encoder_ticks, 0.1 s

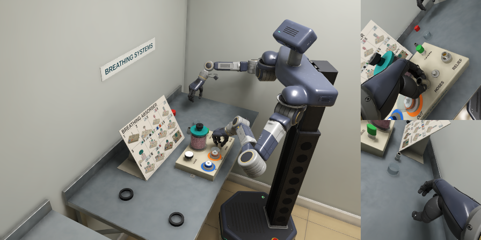R joints 86 72 -91 77 103 -62 -57, 459 -438 929, 0 0 -100, 77 64 0, 53, tips 15 13 124, 24 81 125, 6 81 125, -9 41 66, -22 40 59. L joints 45 62 -117 124 23 -59 51, 333 16 900, 2 -2 -100, -70 71 -2, 12, tips 15 -32 124, 25 -58 124, 5 -60 125, -10 -43 56, -22 -42 51. Torso joints 627. Base. Camera 562 1318 1928, 0 -83 -56, -100 -2 3
3026,2869,1016,2920,3223,1342,1399,53,15,13,124,24,81,125,6,81,125,-9,41,66,-22,40,59,2557,2754,718,3454,2310,1380,2630,12,15,-32,124,25,-58,124,5,-60,125,-10,-43,56,-22,-42,51,627,0,0,2048

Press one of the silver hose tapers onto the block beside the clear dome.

3026,2868,1015,2920,3222,1342,1398,54,15,13,124,24,81,125,6,80,125,-9,41,66,-21,40,59,2557,2754,719,3451,2312,1382,2629,1,16,-39,122,23,-55,123,6,-57,124,-10,-44,55,-21,-41,52,628,0,0,2048
